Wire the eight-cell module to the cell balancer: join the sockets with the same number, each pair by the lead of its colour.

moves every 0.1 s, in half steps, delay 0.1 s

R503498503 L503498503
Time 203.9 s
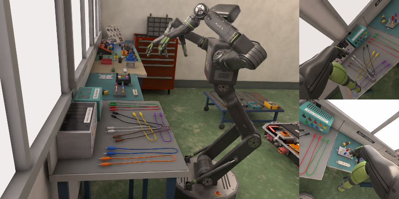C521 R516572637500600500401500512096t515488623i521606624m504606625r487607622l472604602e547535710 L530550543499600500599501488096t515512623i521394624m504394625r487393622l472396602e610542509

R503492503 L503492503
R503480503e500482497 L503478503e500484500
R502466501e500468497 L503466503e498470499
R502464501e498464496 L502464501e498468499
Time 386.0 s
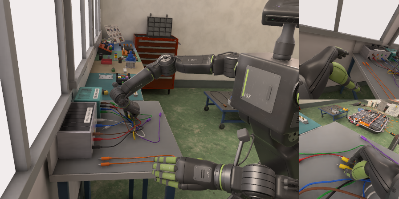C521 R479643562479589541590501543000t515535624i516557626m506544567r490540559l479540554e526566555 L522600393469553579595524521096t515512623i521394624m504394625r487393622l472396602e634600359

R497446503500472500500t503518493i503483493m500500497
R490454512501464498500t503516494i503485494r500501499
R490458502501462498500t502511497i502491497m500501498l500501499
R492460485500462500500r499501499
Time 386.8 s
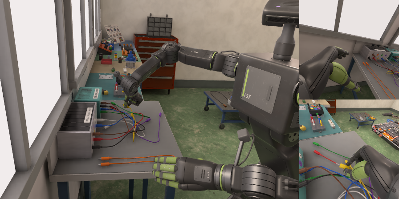C521 R477625555463589527560501580001t515535625i516557626m507545562r490542556l478541551e530553565 L523600393469553579595524521096t515512623i521394624m504394625r487393622l472396602e634600359

R493474447500462500500t503520492i503481492r500501500
R490480441500462500500t503520493
R486488433500462500500t503519493
R483494428500460500500
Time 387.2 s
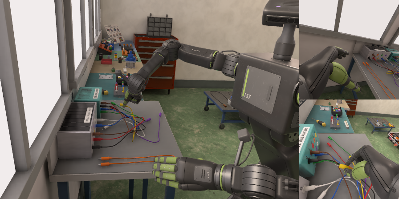C521 R474620543457589515534500594000t515536624i519557626m507545562r490543556l478542551e530550565 L523600393469553579595524521096t515512623i521394624m504394625r487393622l472396602e634600359

R481498423500460500500
R480502419500462500500t504514495i499485494e483490459
R476512414500466500500t505508498i498491497
R471522414499472502500
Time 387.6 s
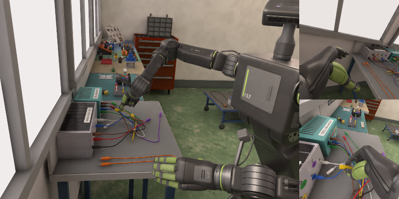C521 R470620526454589502505500600000t514536624i519557626m507545562r490543556l478542551e527548557 L523600393469553579595524521096t515512623i521394624m504394625r487393622l472396602e634600359

R465538420499482502500
R462548433500492500500t504511497
R462550452t503510497
R468546470t503512496i501488496
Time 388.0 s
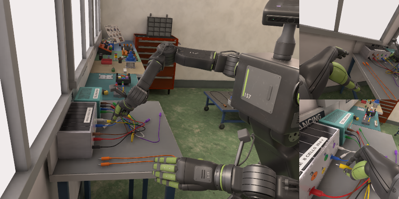C521 R462628509454589496491500600001t516536625i516558626m507545562r490543556l478542551e522553543 L523600393469553579595524521096t515512623i521394624m504394625r487393622l472396602e634600359

R474538488t503514496i502486495
R482526500t503513496
R492512503499498502500t503508497i502490497
hold
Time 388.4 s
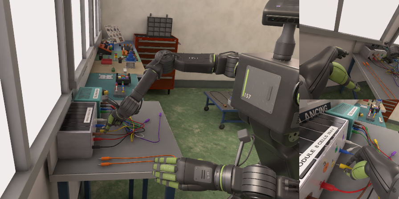C521 R456636505455589496491500600000t516536625i516558626m507545562r490543556l478542551e521560534 L523600393469553579595524521096t515512623i521394624m504394625r487393622l472396602e634600359

Ri501490497
hold
R498498499500502500500
R494498498500506497500
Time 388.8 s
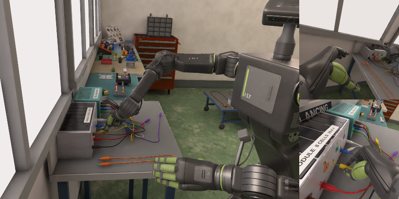C521 R456637505454589495490500600001t517536624i516558626m507545562r490543556l478542551e521560534 L523600393469553579595524521096t515512623i521394624m504394625r487393622l472396602e634600359

R490498497500506497500
R489498498
R490498499500502500500
hold
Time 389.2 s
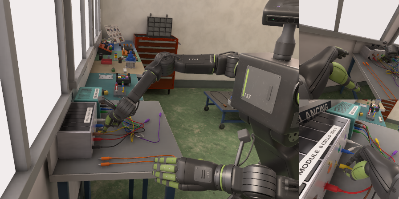C521 R453637504455589497493500600001t517536624i516558626m507545562r490543556l478542551e521561531 L523600393469553579595524521096t515512623i521394624m504394625r487393622l472396602e634600359

hold
R499496502t501508498
R496496502
R494498500t502509497i502489496
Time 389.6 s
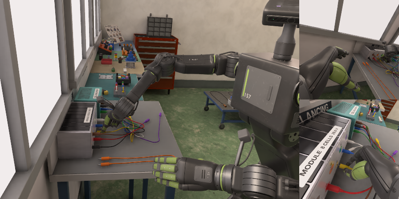C521 R453637504455589497494500600001t516536624i516558626m507545562r490543556l478542551e521561530 L523600393469553579595524521096t515512623i521394624m504394625r487393622l472396602e634600359

R494498500t503511496i502487495
R493498499t503513496i502485495
R493498499t504515495i503484494
R491500498t504516495i503482493
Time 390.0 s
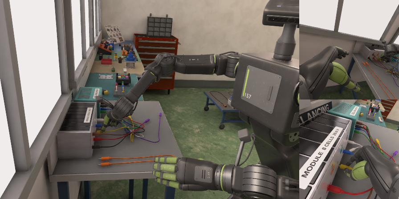C521 R452637504456590498494500600000t515536624i516558626m507545562r490543556l478542551e521562530 L523600393469553579595524521096t515512623i521394624m504394625r487393622l472396602e634600359

R491500498t505517494i504480492
hold
hold
Ri500479491
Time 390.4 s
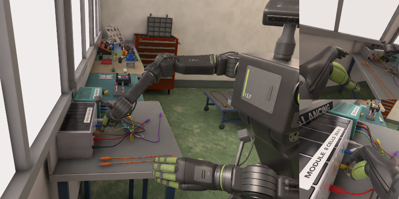C521 R451637504456590498494500600000t515538624i519558626m507545562r490543556l478542551e521562529 L523600393469553579595524521096t515512623i521394624m504394625r487393622l472396602e634600359

hold
Rt505512496i500483493
R503498500t503505499i503494498
R506498502500498500500t501499500i504501500
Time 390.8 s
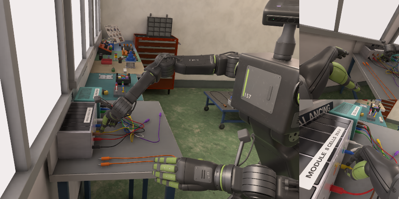C521 R450637504456590497494500600000t514538624i516558626m507545562r490543556l478542551e521562529 L523600393469553579595524521096t515512623i521394624m504394625r487393622l472396602e634600359

R510502503500496500500t500497500i502503500
R515504505499494502500t500496500i501504500
R517506504500492503500i501503500
R519504506500494503500t500499500
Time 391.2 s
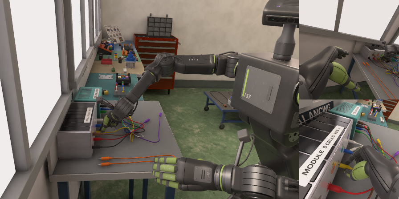C521 R452637504455589496491500600003t514535624i520561626m507545562r490543556l478542551e521561531 L522600393469553579595524521096t515512623i521394624m504394625r487393622l472396602e634600359

R513502503499496502500
hold
Ri499500500m500499502r500499501l500499501
Rt500499500i497500500m500499505r500498503l500499504
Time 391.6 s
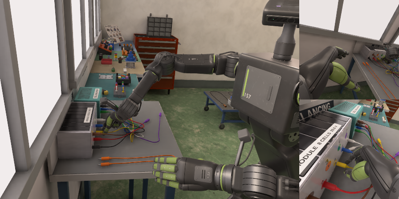C521 R454638504454589494488500599005t514533624i521563626m507545562r490543556l478542551e521561534 L523600393469553579595524521096t515512623i521394624m504394625r487393622l472396602e634600359

Rm500498507r500499503l500499503
Rt500498500i497499499m500499507r500499506l501499506
Ri498499499m500500506r500499505l501499504
R502498504m500501504r500500504l501499504
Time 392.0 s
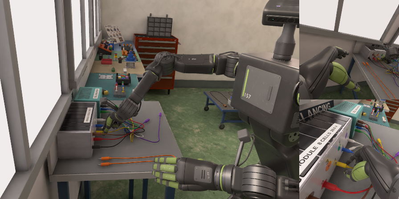C521 R454638504454589494488500599005t514532624i517563626m507543569r490541560l478540555e521561534 L523600393469553579595524521096t515512623i521394624m504394625r487393622l472396602e634600359

Ri499500500m500500502r500500502
R500498503i499500500m500500502r500500502
Rl500500501
hold
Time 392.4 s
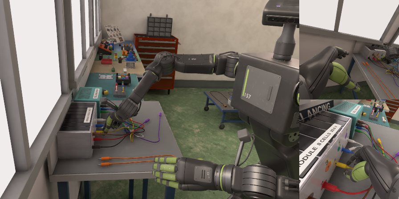C521 R454638505454589494488500599006t514532624i516562625m507543574r490541565l479539559e521561534 L523600393469553579595524521096t515512623i521394624m504394625r487393622l472396602e634600359

Rt500504500i500495500r500499501
R503498503t501504500
R503496505i501495500
Rt501504500i501495500
Rt500503500i501495500
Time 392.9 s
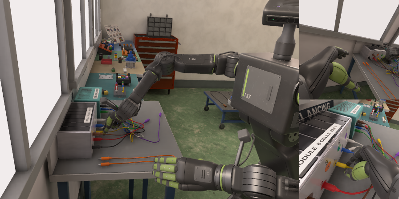C521 R454638505454589494488500599001t515535624i516558626m507543574r490540566l478539560e521561534 L523600393469553579595524521096t515512623i521394624m504394625r487393622l472396602e634600359

Rt500501500i500499500
Rt501506498i501492497m500500499r500500499l501500499
Rt502514495i503485493m500500497r500500497l501500497
R500498500t502519493i504480491
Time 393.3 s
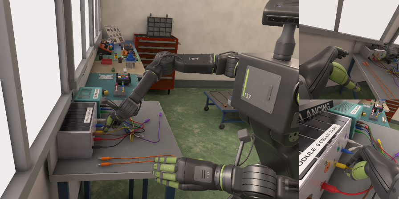C521 R454638505454589494488500599000t515536624i516556626m507543574r490540566l478539559e521561534 L523600393469553579595524521096t515512623i521394624m504394625r487393622l472396602e634600359

R497498497t502515494i503484493m500500497r500500497l501500497
R494496495t501512496i502487495m500500497r500500497l501501497
R491494492t502514495i503485494m500500497
R490494494500498500500t502516494i503482492m500500497r500500497l500500498
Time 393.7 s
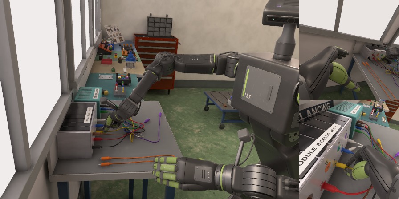C521 R454638505455589495488500599000t515538624i517555625m507544570r490540562l479539556e521561534 L523600393469553579595524521096t515512623i521394624m504394625r487393622l472396602e634600359

R491496495t503519492i504479490m500500497r500501497l500500498
Rt503521491i504476489m500500497l500500498
Rt503524489i503473486m500500497r500501498l500501498
Rt504524489i505473486m500500497r500501498
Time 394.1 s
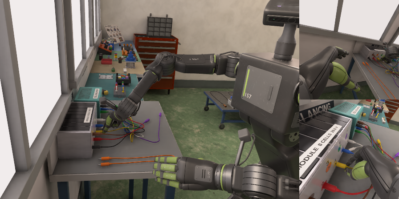C521 R454638505455589495488500599000t514539623i516555625m507544566r490540558l479540553e521561533 L523600393469553579595524521096t515512623i521394624m504394625r487393622l472396602e634600359

R492496493m500501498l500501499
R491496492m500501498r500501499l500501499
R488496490
R485496490
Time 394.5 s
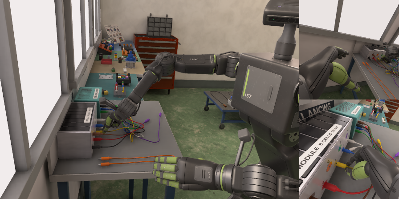C521 R454638504455589495488500599000t514540623i516555625m507544564r490541557l478541551e521561532 L523600393469553579595524521096t515512623i521394624m504394625r487393622l472396602e634600359

R485496490t504524489r499501499
R487496494
R487494494
hold
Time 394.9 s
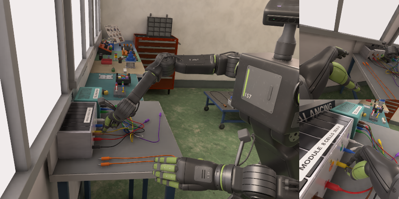C521 R453638504456590495488499599000t514540623i516556625m507545563r490542556l478541551e521562531 L523600393469553579595524521096t515512623i521394624m504394625r487393622l472396602e634600359

R488496492
hold
hold
R497496497t504521491i505475488m500500501r500500501l500500501
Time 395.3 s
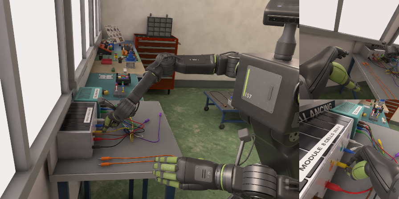C521 R453638504456590495489499599000t514540623i516556625m507545563r490542556l478542551e521562531 L523600393469553579595524521096t515512623i521394624m504394625r487393622l472396602e634600359

R504494501t502508497i502489495m500498503r500500503l501498502
R509478502499502502500t501493500i500505499m500500506r500498508l501498504
R514454502499508502500t500487501i499511500m500499506l501498507
R526422509500518503500t500486501i499512500r500499503
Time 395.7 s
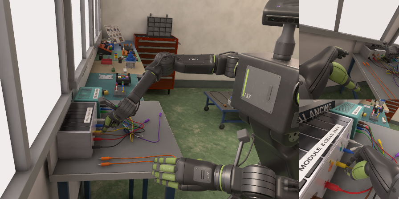C521 R453637504455589495489500599000t515539623i516557625m507543566r490542559l479540553e521561533 L522600393469553579595524521096t515512623i521394624m504394625r487393622l472396602e634600359

R542410525500526500500t500491501i499508501m499500502r500500502
R557426544500532500500t500497500m499500502r500500502l500500502
R570452565500536500500m500500502
R577472576501540498500t500501500i500499500m500500502r500500502e514478557
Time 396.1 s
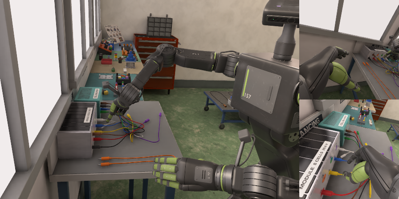C521 R461621508454589502506500600014t515526624i515568625m506544570r490540564l479539559e521552539 L523600392469553579595524521096t515512623i521394624m504394625r487393622l472396602e635600359

R580480579501540498500m500500502
R580484579501540498500m500500502
R580484579500540500500m500500502
R580482579500542500500
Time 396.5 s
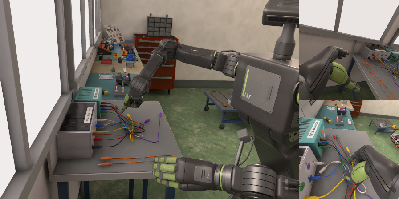C521 R478616525457589515534500594013t515527624i515567625m506543573r490540566l478539560e525548553 L523600393469553579595524521096t515512623i521394624m504394625r487393622l472396602e634600359

R577482576500540497500e530482557
R563488562500532497500e526478543
R543494542501522498500
R523498522501512498500
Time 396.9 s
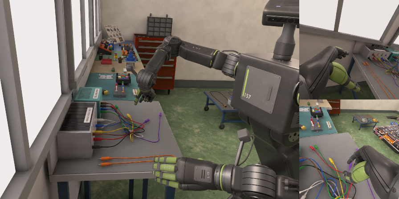C521 R493613540462589525557501582013t515527624i515567625m506543574r490540566l478539560e531545566 L523600393469553579595524521096t515512623i521394624m504394625r487393622l472396602e634600359

hold
hold
hold
hold
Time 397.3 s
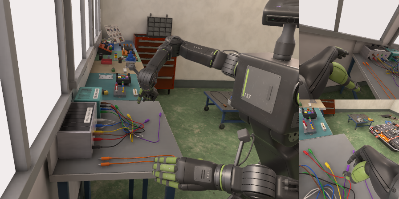C521 R496613543464589528561500579013t515527624i515567625m506543574r490540566l478539560e533546568 L522600393469553579595524521096t515512623i521394624m504394625r487393622l472396602e634600359

hold
B500496502
B499485506
B498470512
B498461515
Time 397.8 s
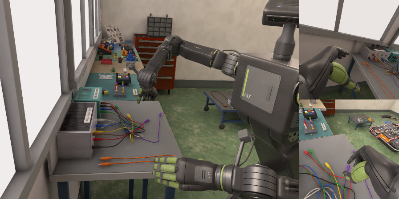C521 R495612543464589528561500579013t515527624i515567625m506543574r490540566l478539560e531546569 L523600393468552579595524522096t515512623i521394624m504394625r487393622l472396602e634600361

B499461515
B499469511
B499484506
hold
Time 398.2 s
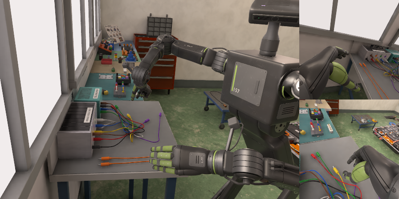C521 R486614556463590526558500582013t515527624i515567625m506543574r490540566l478539560e522546580 L520599407466553577594524525096t515512623i521394624m504394625r487393622l472396602e634600376

hold
hold
hold
hold
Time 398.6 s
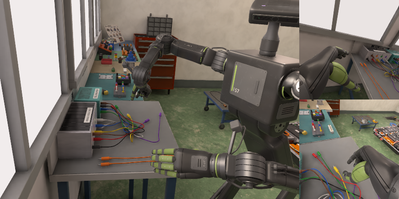C521 R487612552463589526557500582013t515527624i515567625m506543574r490540566l478539560e521545580 L521600403465552578593524526096t515512623i521394624m504394625r487393622l472396602e634600377

hold
hold
hold
hold
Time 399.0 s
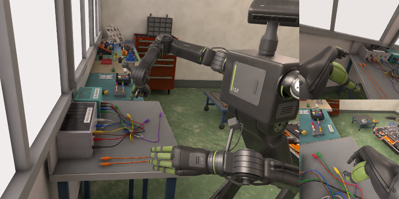C521 R486613555463589526557500582013t515527624i515567625m506543574r490540566l478539560e522546580 L520600406465553577594524526096t515512623i521394624m504394625r487393622l472396602e634600377

R509494502500506500500
R515492507500514500500
R528500513500524500500
R538508517500532500500
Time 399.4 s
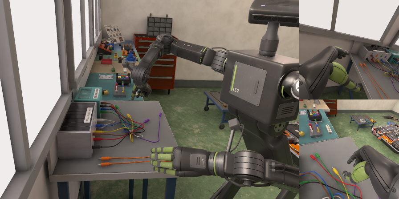C521 R488612555465589528561500579013t515527624i515567625m506543574r490540566l478539560e522546581 L521600405465553577594524526096t515512623i521394624m504394625r487393622l472396602e634600377

R544514519500534500500
R547514519502536501500
R547514519502536501500
R544514519499536502500
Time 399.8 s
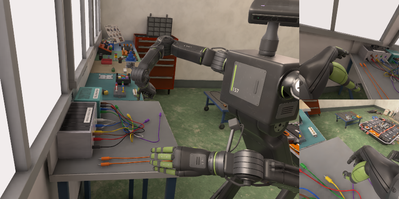C521 R497615559472589536579500562013t515527624i515567625m506543574r490540566l478539560e523548584 L521600405465553577594524526096t515512623i521394624m504394625r487393622l472396602e634600377

R546514521499536502500
R546514521500536503500
R544510522500536506500
R544504522500534506500
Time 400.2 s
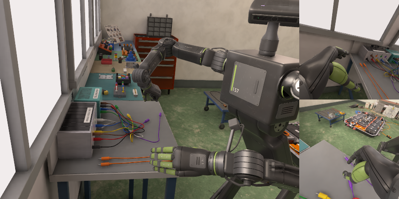C521 R506618563481589542592501538013t515527624i515567625m506543574r490540566l478539560e527551589 L521600405465553577594524526096t515512623i521394624m504394625r487393622l472396602e634600377

R543500524500534503500
R543500526498536499500
R542504528498536496500
R540512527498534496500
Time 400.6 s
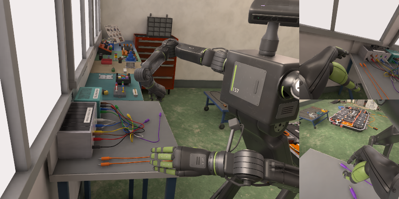C521 R516619568491588546599503513013t515527624i515567625m506543574r490540566l478539560e533553597 L521600405465553577594524526096t515512623i521394624m504394625r487393622l472396602e634600377

R534530521498526496500
R524548515498518496500e508510507
R512556508500510497500e491508492
R504554501e483508486
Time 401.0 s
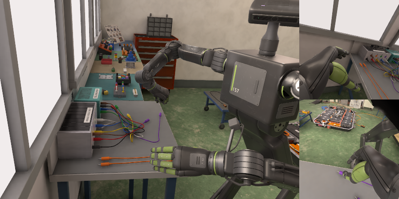C521 R523626573503589545600500493013t515527624i515567625m506543574r490540566l478539560e538556602 L521600405465553577594524526096t515512623i521394624m504394625r487393622l472396602e634600377

R503552500e483508483
R503552500
R503546500
R503536500
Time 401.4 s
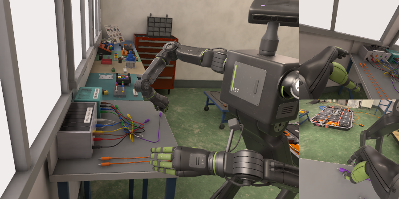C521 R523638573505589546600499491013t515527624i515567625m506543574r490540566l478539560e534558599 L521600405465553577594524526096t515512623i521394624m504394625r487393622l472396602e634600377

R500518500499500502500
R500504500
R503498500
hold
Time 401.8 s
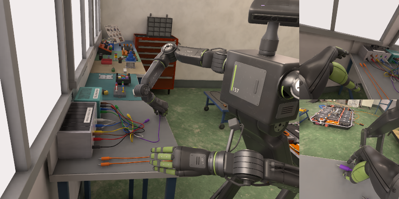C521 R523643573504589545600500491013t515527624i515567625m506543574r490540566l478539560e533559597 L521600405465553577594524526096t515512623i521394624m504394625r487393622l472396602e634600377

hold
hold
R500506500t500503500i500495500
R500512500
R500508500t500503500i500495500
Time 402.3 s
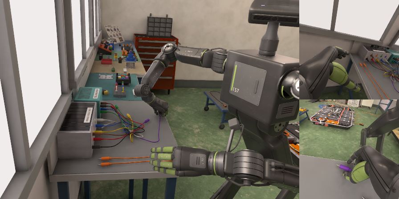C521 R523644573504589545600500491012t515528624i515566625m506543574r490540566l478539560e533560597 L521600405465553577594524526096t515512623i521394624m504394625r487393622l472396602e634600377

Rt499503501i500494500
Rt499504500i500494500
Rt499505500i500492500
Rt499507499i501491499
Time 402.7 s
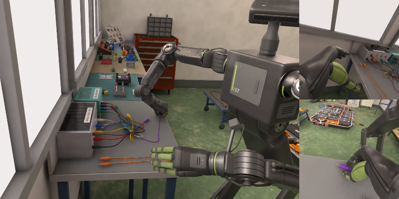C521 R523644573504589546600500491009t516529625i515563626m506543574r490540566l478539560e532560596 L521600405465553577594524526096t515512623i521394624m504394625r487393622l472396602e634600377

R499504502i501490499
Rt500505500i501490498
R499500502t500503499i501490497
R499482502498496506500t501510497i503484494m500500498r500500498l501501498
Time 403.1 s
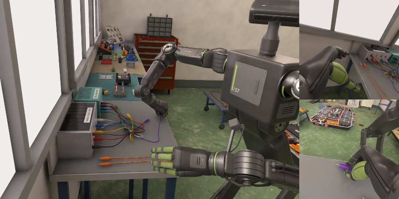C521 R524644573505589546600499491002t515534625i516559627m506543574r490540566l478539560e532560596 L521600405465553577594524526096t515512623i521394624m504394625r487393622l472396602e634600377

R500460500496492507500t502517493i504479491m500500497r500500497
R501426496495486512500t501516495i502486495m500500497l501500497
R498402490493480515500t501511496i500492497m500500497r500500497l501500497
R487408484492474519500i500491497m500500497r500500497
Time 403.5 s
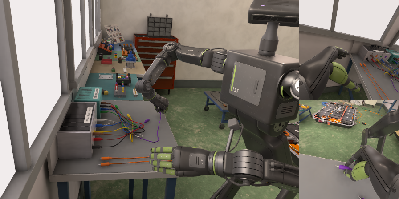C521 R523636573497590543600504497001t515534624i518555626m506543571r490540564l479540558e536557601 L520600405465553577594524526096t515512623i521394624m504394625r487393622l472396602e634600377

R476430479490470521500t503513496i502488496m500500497r500500497l500500498
R463454476490470521500t503514496i503486495m500500497r500500497l500500498
R456474475490470521500t503516495i503484494m500500497l500500498
R451488474489470519500t502514496i502485495m500500497r500501497l500501498
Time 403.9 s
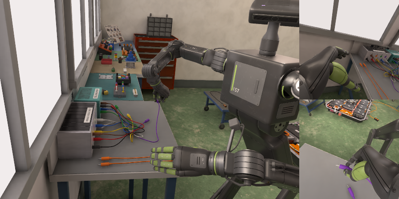C521 R517621568476591533597520517001t515534624i517557626m506543568r490540560l479540555e541555605 L521600405465553577594524526096t515512623i521394624m504394625r487393622l472396602e634600377

R450496476489468519500t502509498i500490497m500500497l500501498
R449498477489468519500r500501498l500501498
R446498480489466519500t502509497m500501498r500501498
R442498482489466516500l500501499
